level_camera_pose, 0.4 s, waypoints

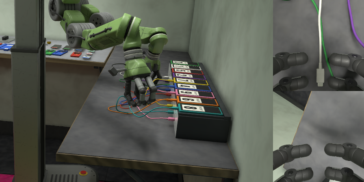R 50 395 1047, 24 91 -33, -40 40 82, 15, tips 18 -16 130, 18 16 131, -18 16 131, -18 -15 130. L 83 505 1650, -14 96 24, 87 0 50, 26, tips 18 21 130, 18 -21 130, -18 -21 131, -18 21 131. Base. Camera 523, 3 31 95, 100 -8 0
R513599512524591467460540582015t500500500i500500500m500500500r500500500 L521626663486596524587500550026t500500500i500500500m500500500r500500500 B500500500

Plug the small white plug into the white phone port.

R512598512524591467460540582016m500501500r500499500 L521629662485596525587500550026
